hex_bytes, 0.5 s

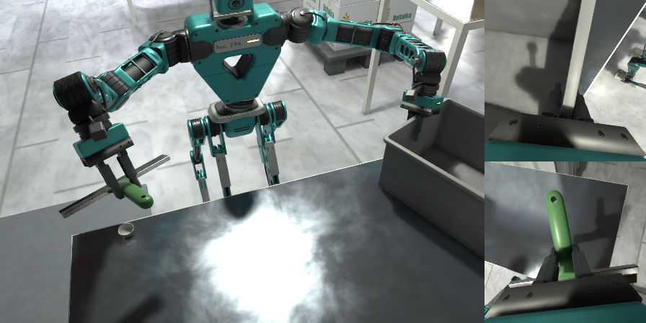R -266 568 562, 33 86 -38, -75 0 -66, 28. L 453 749 906, -9 95 -31, -58 20 79, 19. Camera 1671, -4 67 74, 100 6 0

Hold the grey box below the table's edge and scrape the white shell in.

800800800800800800FFF86F7A26738947F682FFC1
